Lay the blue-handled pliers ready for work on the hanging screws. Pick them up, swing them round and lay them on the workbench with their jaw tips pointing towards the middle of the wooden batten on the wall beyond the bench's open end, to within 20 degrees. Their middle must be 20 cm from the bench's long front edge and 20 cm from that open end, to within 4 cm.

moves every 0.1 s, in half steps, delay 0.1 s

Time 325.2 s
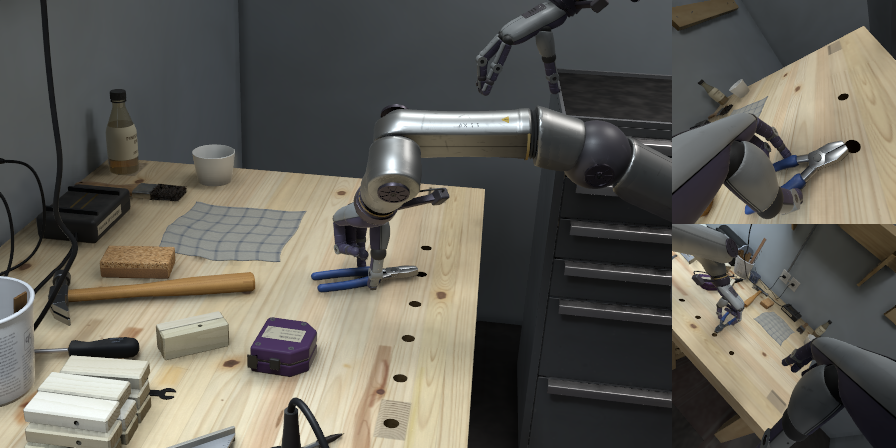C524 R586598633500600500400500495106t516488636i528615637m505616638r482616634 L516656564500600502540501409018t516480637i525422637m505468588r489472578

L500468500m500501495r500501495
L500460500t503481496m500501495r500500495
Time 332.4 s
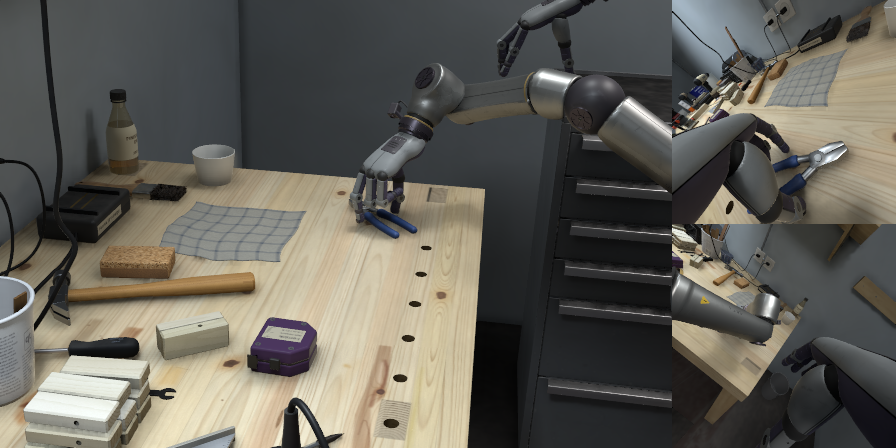C524 R600599666500600500400500509106t516488636i528615637m506616638r482616634 L525654623498600499574502567036t517490637i526410638m506464598r489469588

L521436487
L531430478
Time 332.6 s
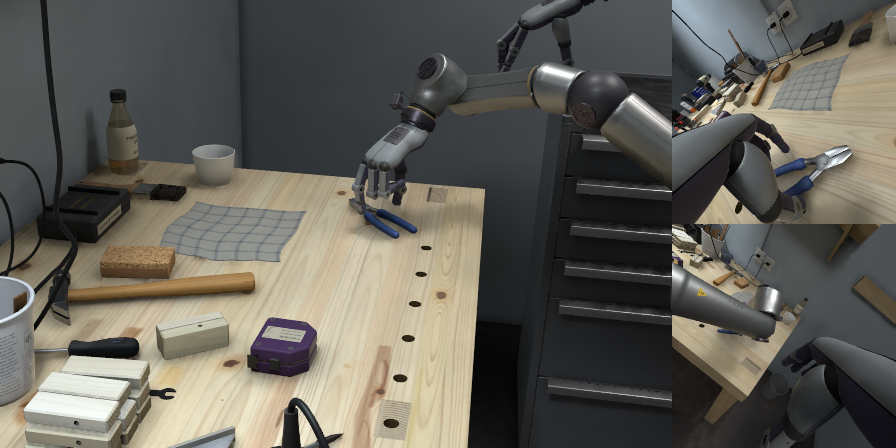C524 R600599666500600500400500509106t516488636i528615637m505616638r482616634 L526647622498600499574502567036t517489637i526410638m506464598r489469588

L540434473
L549440468
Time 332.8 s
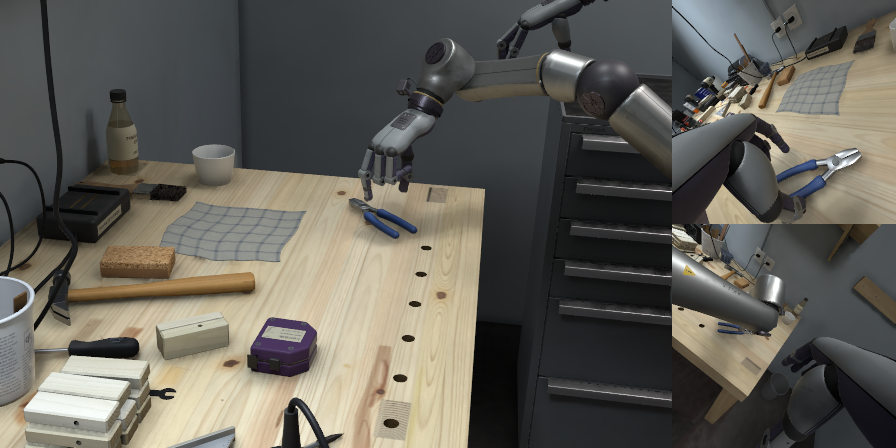C524 R600599666500600500400500509106t516488636i528615637m505616638r482616634 L529641620498600499574502567036t517489637i526410638m506464598r489469588

L551448467
L549456468
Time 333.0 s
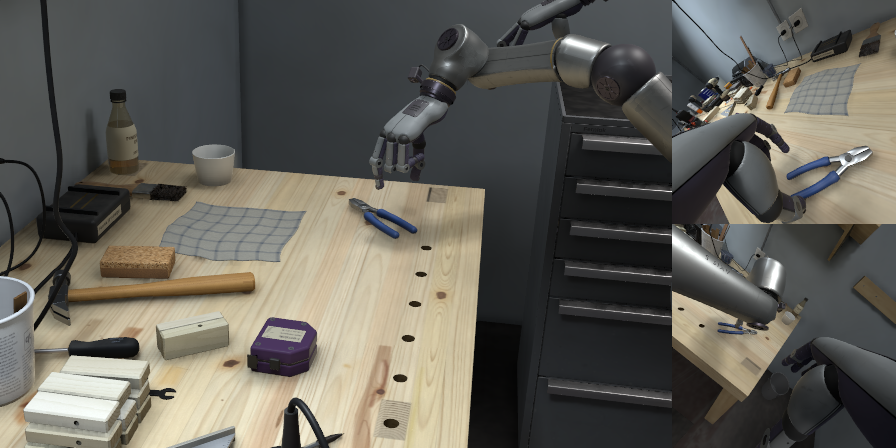C524 R600599666500600500400500509106t516488636i528615637m505616638r482616634 L534635617498600499574502567036t517489637i526410638m505464598r489469588

L540468473
L531478478
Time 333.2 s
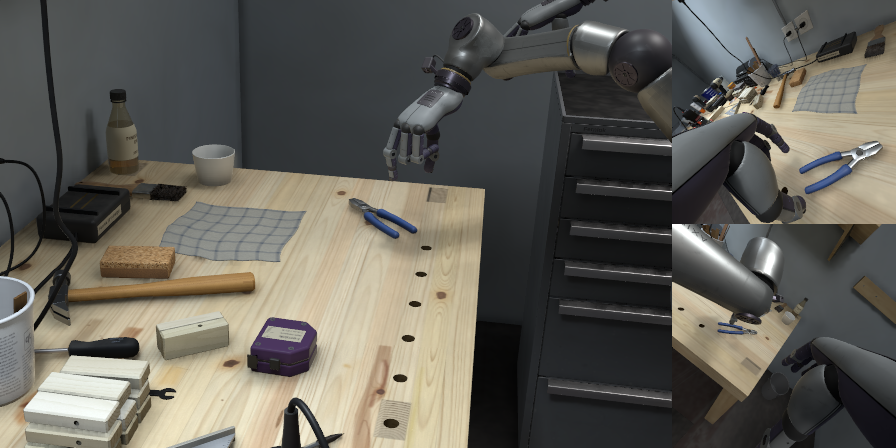C524 R600599666500600500400500509106t516488636i528615637m505616638r482616634 L540630613498600499574502567036t517489637i526410638m505464598r489469588

L519486486
L509494495
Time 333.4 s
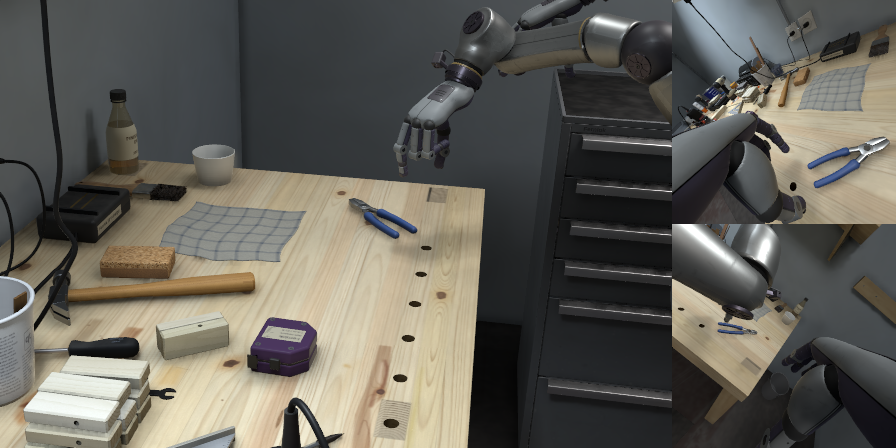C524 R600599666500600500400500509106t516488636i528615637m506616638r482616634 L543627611498600499574502567036t517489637i526410638m506464598r489469588

hold
hold
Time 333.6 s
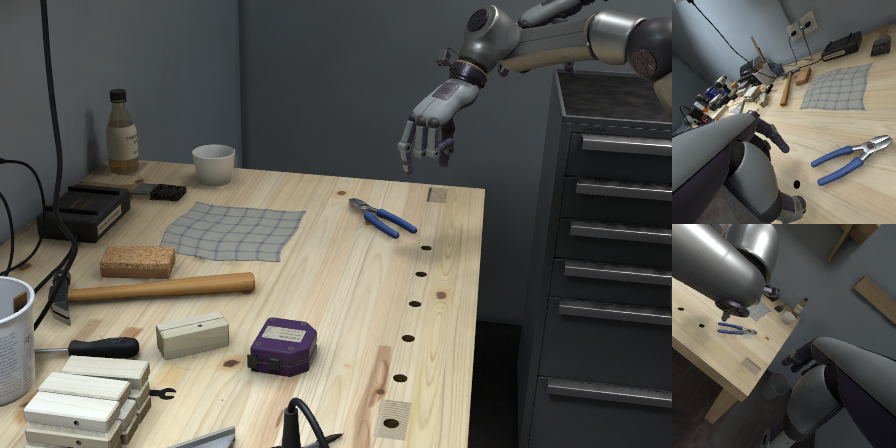C524 R600599666500600500400500509106t516488636i528615637m506616638r482616634 L544626610498600499574502567036t517489637i526410638m506464598r489469588

hold
hold
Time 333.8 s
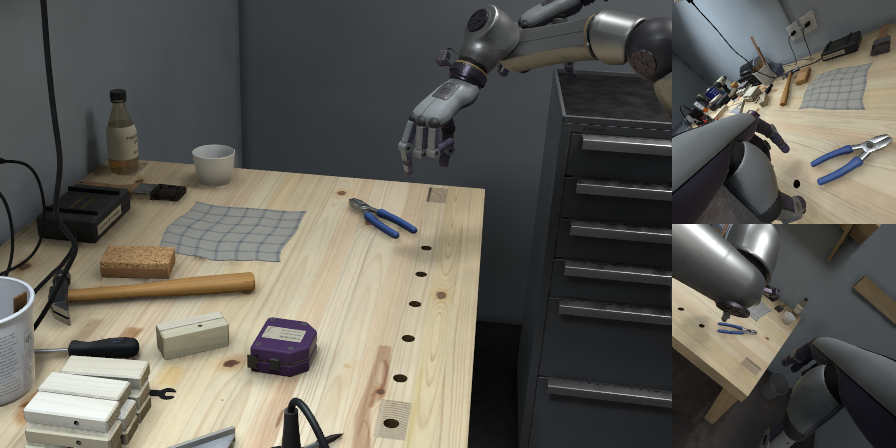C524 R600599666500600500400500509106t516488636i528615637m506616638r482616634 L544626610498600499574502567036t517489637i526410638m506464598r489469588

hold
hold
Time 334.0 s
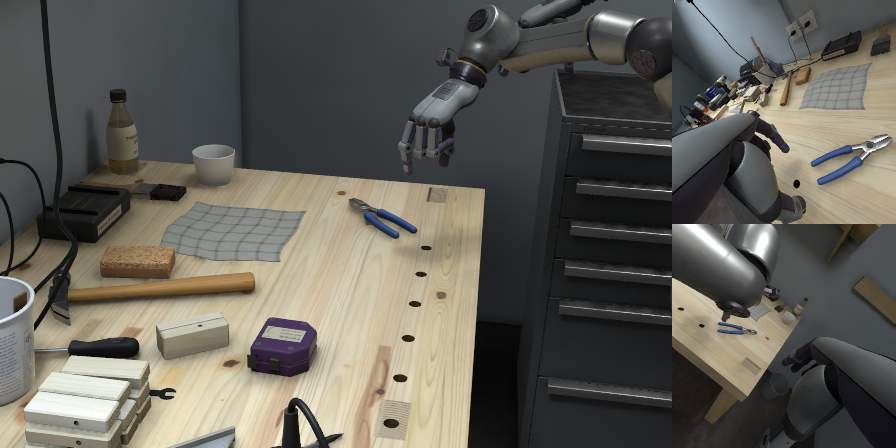C524 R600599666500600500400500509106t516488636i528615637m505616638r482616634 L544626610498600499574502567036t517489637i526410638m505464598r489469588

hold
hold
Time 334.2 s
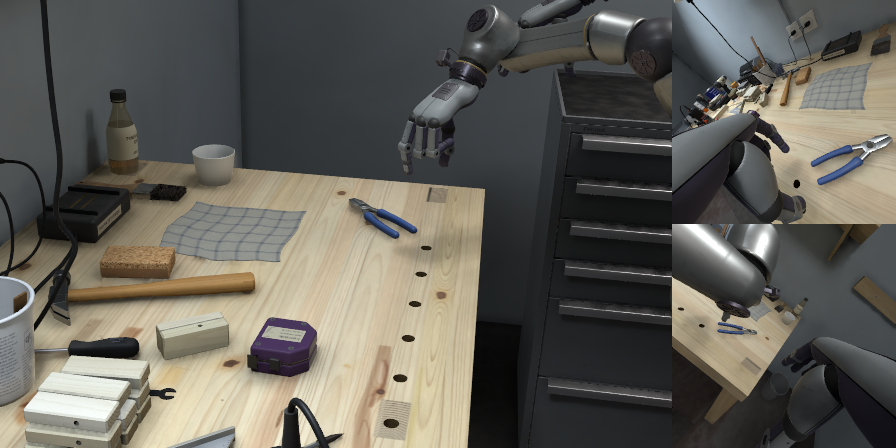C524 R600599666500600500400500509106t516488636i528615637m506616638r482616634 L544626610498600499574502567036t517489637i526410638m506464598r489469588

hold
hold
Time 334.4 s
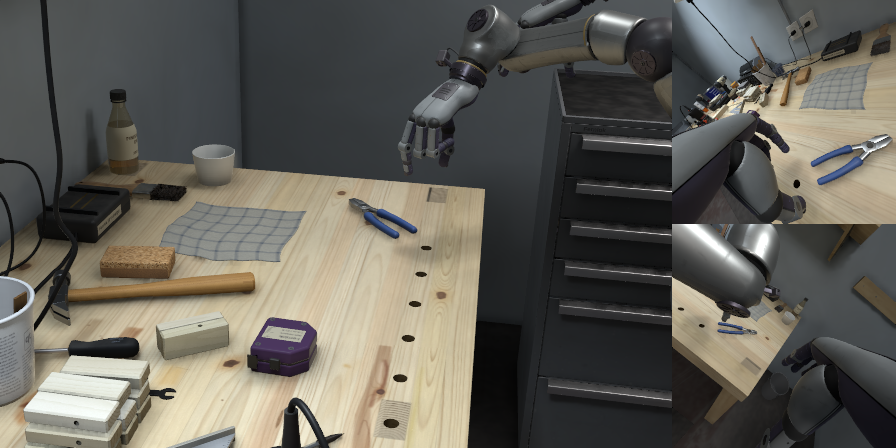C524 R600599666500600500400500509106t516488636i528615637m506616638r482616634 L544626610498600499574502567036t517489637i526410638m505464598r489469588

done
